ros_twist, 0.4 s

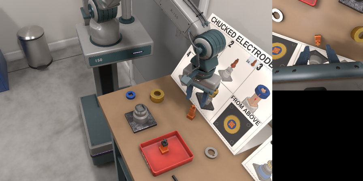R 645 184 95, 1 0 -100, -85 -52 -1, 44. Base. Camera 1122 -184 712, -67 22 -71, 31 95 -1

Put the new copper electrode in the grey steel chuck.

twist: {linear: {x: 0.000, y: -0.002, z: -0.012}, angular: {x: 0.00, y: 0.00, z: -0.01}}
gripper: {position: 0.044}
cmd_vel: {linear: {x: 0.000, y: 0.000}, angular: {z: 0.000}}
